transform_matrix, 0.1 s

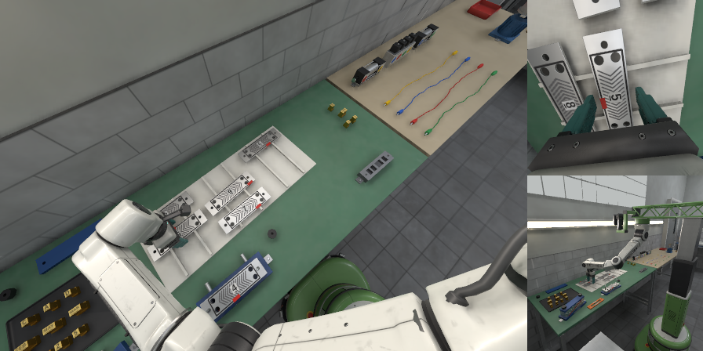R 713 347 885, 0 0 -100, -100 -7 0, 70. Base. Head -37 66. Camera 490 159 1490, 33 -25 -91, -60 -80 0
matrix: 0.075 -0.997 -0.002 0.713 -0.997 -0.075 -0.002 0.347 0.002 0.002 -1.000 0.885; gripper: 0.070
base: 0.000 0.000 0.000
head: -0.648 1.149

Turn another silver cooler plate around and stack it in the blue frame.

matrix: 0.075 -0.997 -0.001 0.714 -0.997 -0.075 -0.001 0.347 0.001 0.001 -1.000 0.877; gripper: 0.044
